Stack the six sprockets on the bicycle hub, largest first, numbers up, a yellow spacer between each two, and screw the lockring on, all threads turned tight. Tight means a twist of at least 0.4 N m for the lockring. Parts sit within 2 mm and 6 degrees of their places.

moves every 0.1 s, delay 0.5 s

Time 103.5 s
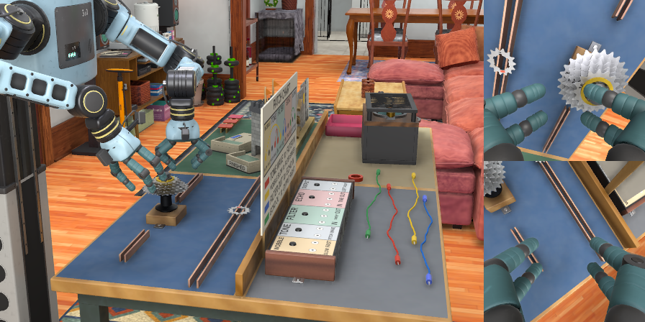C517 R447619606547585524568482429061t519461631i519539631m481539631r481462631e361543557 L468633670499600501400500490038t519527612i519473611m481473612r481527611e459578746

L526523502
L513514502500505498500
hold
L500502501500501499500
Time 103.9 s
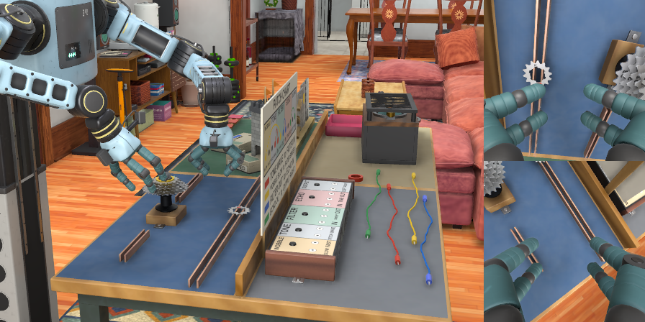C517 R447619606547585524568482429061t519461631i519539631m481539631r481462631e361543557 L487640671499600500401499512038t519527612i519473611m481473612r481527611e461576741

hold
hold
hold
Lt500502502i500498502m500498502r500502502
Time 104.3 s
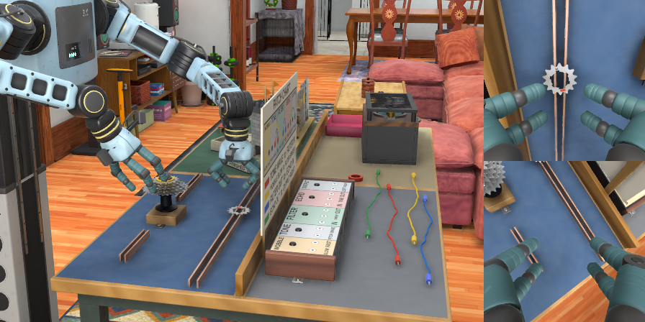C517 R447619606547585524568482429061t519461631i519539631m481539631r481462631e361543557 L496647671499600500402499522038t519527612i519473611m481473612r481527611e460576737

Lt500510511i500490511m500490511r500510511
Lt500523518i500476518m500476518r500524518
Lt500531516i500467517m500468517r500533517
Lt500525509i500472510m500473510r500528510
Li500482503m500482503r500518503
Lt500507500m500492500
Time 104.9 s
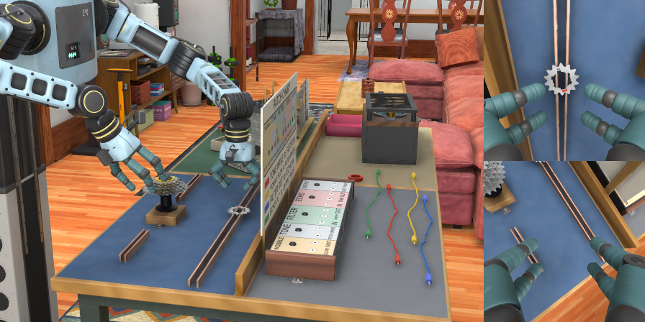C517 R447619606547585524568482429061t519461631i519539631m481539631r481462631e361543557 L496647671500600500403500523041t519529613i519472613m481471613r481528613e460576737

hold
hold
L501510501t500488500i500512500m500511500r500488500
L502518501
